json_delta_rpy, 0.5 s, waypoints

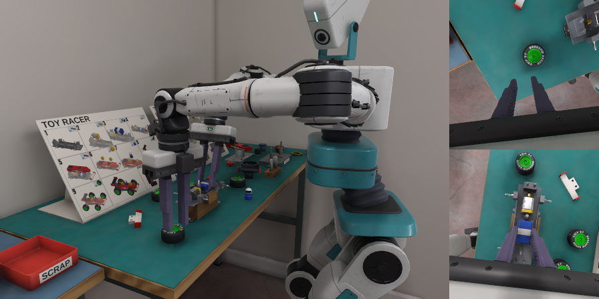R 422 182 84, 8 29 -95, 97 -25 0, 29. L 421 431 73, 1 0 -100, -50 -87 0, 32. Base. Camera 173 1067 392, 21 -95 -22, -98 -22 1

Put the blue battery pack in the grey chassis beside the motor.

{"right": {"position": {"x": -0.4, "y": -1.6, "z": 0.1}, "rotation": {"roll": -0.6, "pitch": -0.1, "yaw": 0.1}, "grip": 0.51}, "left": {"position": {"x": 0.0, "y": -0.1, "z": 0.3}, "grip": 0.56}, "base": {"forward": 0.0, "left": -0.1, "turn_left": 0.0}}
